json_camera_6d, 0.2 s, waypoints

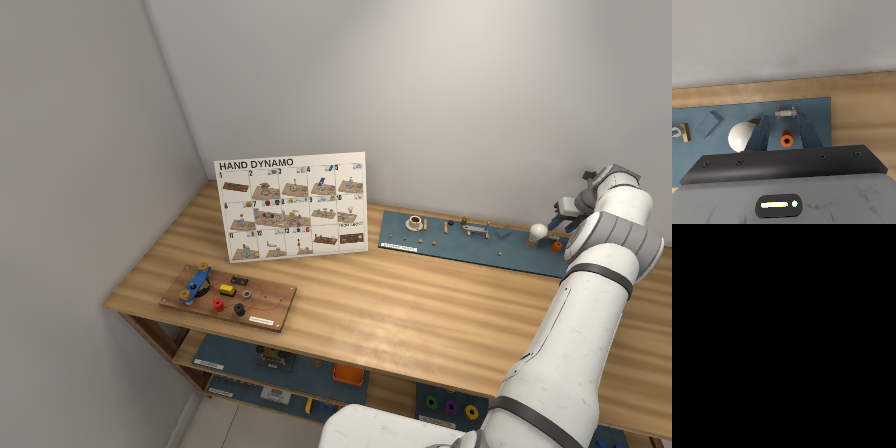R 682 10 923, 5 49 87, 98 16 -15, 39. Base. Camera 730, 0 -71 -71
{"arm": {"position": [0.682, 0.010, 0.923], "rotation": [0.208, -0.856, 0.474, 0.977, 0.156, -0.147], "gripper": 0.039}, "base": [0.000, 0.000, 0.000]}

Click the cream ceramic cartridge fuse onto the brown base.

{"arm": {"position": [0.684, 0.015, 0.928], "rotation": [0.198, -0.860, 0.471, 0.979, 0.146, -0.143], "gripper": 0.039}, "base": [0.000, 0.000, 0.000]}
